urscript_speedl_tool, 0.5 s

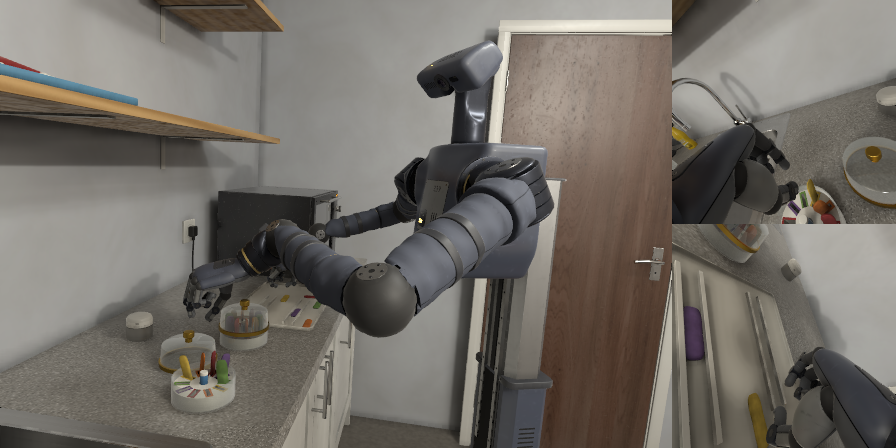R -164 416 1416, -21 96 19, -83 -7 -56, 16, tips 18 25 107, 17 68 108, 6 44 74, -10 40 66, -21 39 60. L -249 299 822, -28 95 11, 93 25 26, 8, tips 15 -31 124, 15 -63 126, 7 -44 74, -9 -40 66, -22 -40 59. Base. Camera 463, 1 13 99, 100 -5 0

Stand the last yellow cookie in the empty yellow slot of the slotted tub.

speedl(in_tool([-0.032, -0.038, 0.001, 0.42, -0.56, 0.69]), a=5) # right
rq_move(213) # right
set_thumb([0.000, 0.000, 0.000]) # right
set_index([0.000, 0.000, 0.000]) # right
set_middle([0.000, 0.000, 0.000]) # right
set_ring([0.000, 0.000, 0.000]) # right
set_little([0.000, 0.000, 0.000]) # right
speedl(in_tool([0.015, 0.012, -0.050, 0.02, 0.30, 0.99]), a=5) # left
rq_move(233) # left
set_thumb([0.000, 0.000, 0.000]) # left
set_index([0.000, 0.000, 0.000]) # left
set_middle([0.000, 0.000, 0.000]) # left
set_ring([0.000, 0.000, 0.000]) # left
set_little([0.000, 0.000, 0.000]) # left
set_base([0.000, 0.000, 0.000])
